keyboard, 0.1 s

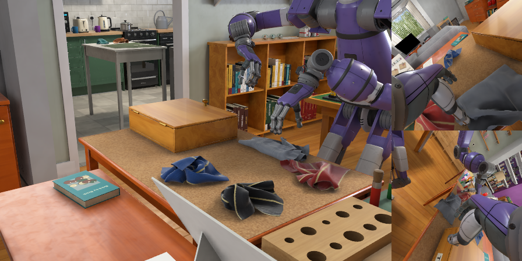R 191 272 1477, -28 94 -19, 56 0 -83, 47, tips 15 16 125, 21 78 126, 4 78 125, -13 79 121. L 285 358 1178, 1 100 0, 87 -1 49, 91, tips 15 6 125, 21 -100 125, 4 -101 125, -13 -101 122. Base. Camera 1239, 0 30 95, 100 1 0

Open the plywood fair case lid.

R> x1 L> a4 f6 w6 x1
